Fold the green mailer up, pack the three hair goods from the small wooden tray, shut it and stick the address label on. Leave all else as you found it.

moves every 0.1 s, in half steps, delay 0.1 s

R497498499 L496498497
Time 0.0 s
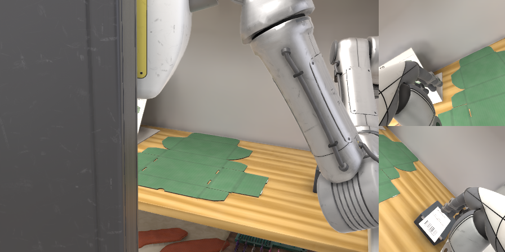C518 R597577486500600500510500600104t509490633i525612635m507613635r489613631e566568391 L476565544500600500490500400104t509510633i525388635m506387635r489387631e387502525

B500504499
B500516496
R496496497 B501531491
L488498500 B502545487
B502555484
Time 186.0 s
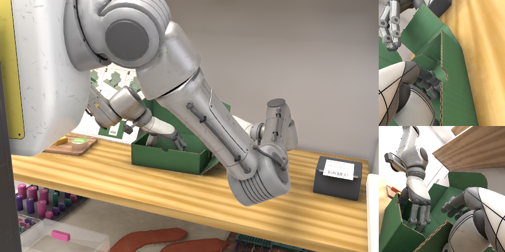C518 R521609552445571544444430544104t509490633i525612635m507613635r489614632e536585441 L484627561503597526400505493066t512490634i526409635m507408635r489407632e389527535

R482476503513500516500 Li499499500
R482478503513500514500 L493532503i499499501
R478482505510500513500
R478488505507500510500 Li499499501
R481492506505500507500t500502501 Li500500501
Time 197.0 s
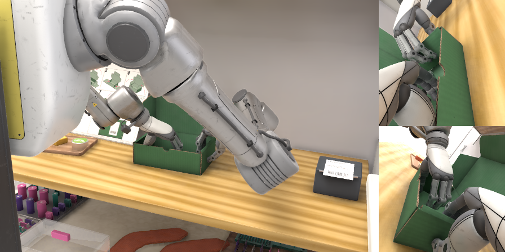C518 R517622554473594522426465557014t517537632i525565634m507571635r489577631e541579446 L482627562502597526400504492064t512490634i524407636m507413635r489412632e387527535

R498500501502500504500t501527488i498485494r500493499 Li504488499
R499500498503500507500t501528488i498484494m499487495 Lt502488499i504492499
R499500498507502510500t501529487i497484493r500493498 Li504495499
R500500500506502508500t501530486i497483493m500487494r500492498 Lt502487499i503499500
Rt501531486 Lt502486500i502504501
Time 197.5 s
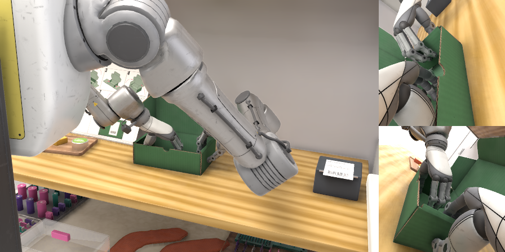C518 R517622554469592524427461556013t517538632i524565634m506570636r489576631e541580445 L482627562501597526400503491068t512489633i526398635m507413635r489412632e388526535

Rt501531485i498482492m499486493 Lt502485500i502507501
Rt501532485i498481492r500491498 Lt503484500i502509501
Rt501533484i498481491 Lt503483499i501512501
Rt501533484 Lt503482499i501514501
Rt501532484m500486493r500491497 Lt503481499i501516501
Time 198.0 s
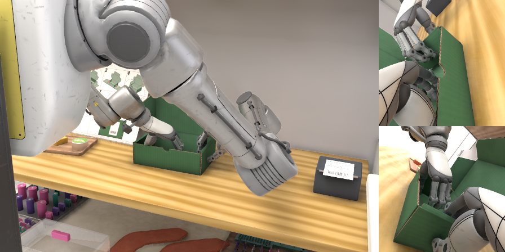C518 R517622554469592524427460555012t517538632i525564634m506570635r489576632e541580445 L482627562501597526400503491067t512490634i526400635m507413635r489412632e389526535

Rt501532484 Lt503481499i501518501
R498500501500502500500t500532484 Lt503480499i500520501
R494500502494502492500t500532485 Lt503480499i500522500
R493500503486502482500t500531485 Li500524499
R491502504482502477500t500531485 Li500525499
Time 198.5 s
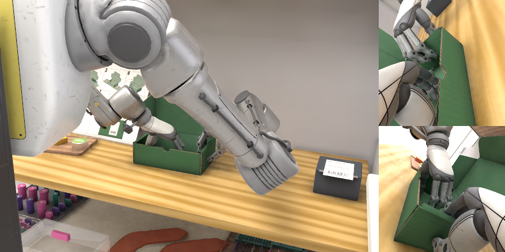C518 R517622554473594522425465557011t517539631i526563633m507569634r489575631e541580446 L483627562501596526400503491061t513485634i526403636m507413635r489412632e389526535

R489504505481502476500t500531485i497483492 Li500525498
R489504505481502476500t500531485i497485493m499489495r500494499 Li499524498
R489508505481502476500t500532485i497486494 Lt502490498i499523497
R487512506478502475500t500534484i497485494m499488496 Lt501492498
R487514506475500472500t500534484r500496499 Lt501495499i500518498
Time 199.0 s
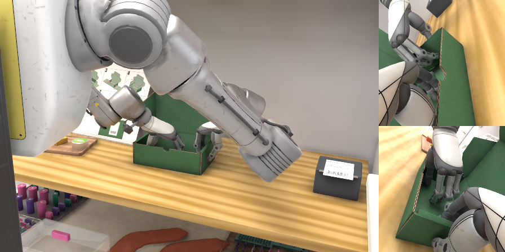C518 R517622554494600506421492561006t517539632i524559632m506565632r489571630e543575452 L483627562502596526400504491047t514477634i525415635m507413635r489412632e389527535

R488518507474500470500t500534483m500490497r500496499 Lt500498500i500515499
R487520506476502471500t500534483i497488495 Lt500501500i500510499
R491518504486502482500t500535483i497489495r500497500 Lt499504501i501503501
Rt504536481i497488494m499492497 Lt499507501i501496502
R497516499497500499500t505537480 Lt498510502i501491503
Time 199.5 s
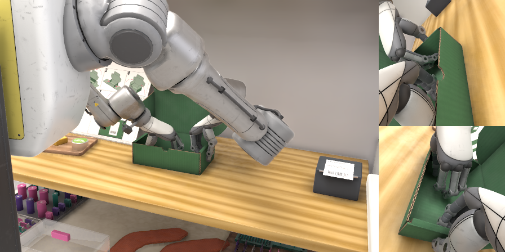C518 R516623555515598490422518560005t517538632i523556631m507563633r489568630e541570462 L482627562500597526400503491035t515473632i524432632m507413635r489412632e389526535

Rt505537480r500497500 Lt498512502i502486503
Rt505537480m500492497 Lt497515502i502482504
Rt505537480 Lt497517502i502478504
R498518501496502495500t505537480r500496499 Lt497520502i503474504
R496522502487502484500t505537480 Lt496522502i503470503
R494524502482502477500t505537480 Lt496524501i503467503
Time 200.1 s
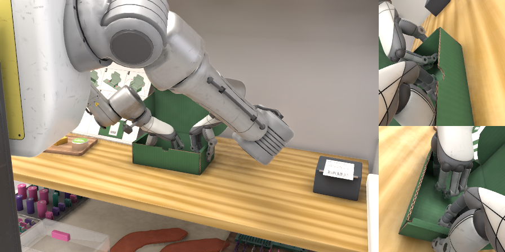C518 R516623555516598489422519559005t517538632i522557631m506563633r489568630e541570463 L482627562500596526400502491037t515475633i524431633m507413635r489412632e390526535

R494524502485504485500t505537480 Lt496522500i503466501
R498522501t505538480 Lt497519499i503466500
Rt505539480 Li503466500
Rt505539480 Lt500502499
Rt505539480 Lt500498500i504469499
